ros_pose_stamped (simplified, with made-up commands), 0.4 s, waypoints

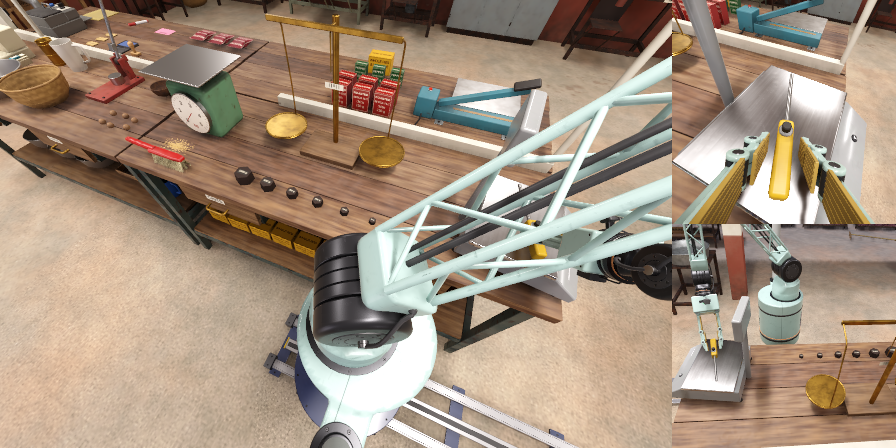R -358 -421 143, 14 -66 -74, -98 -21 0, 50. Base. Camera 8 144 748, 22 -52 -82, -92 -39 0
pose: {position: {x: -0.3578, y: -0.4212, z: 0.1427}, orientation: {x: 0.726, y: -0.585, z: 0.281, w: 0.226}}
gripper: {position: 0.0501}
base: {forward: 0.0000, left: 0.0000, turn_left: 0.000}

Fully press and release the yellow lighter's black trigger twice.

pose: {position: {x: -0.3568, y: -0.4296, z: 0.1965}, orientation: {x: 0.727, y: -0.585, z: 0.281, w: 0.226}}
gripper: {position: 0.0100}
base: {forward: -0.0001, left: -0.0001, turn_left: 0.000}
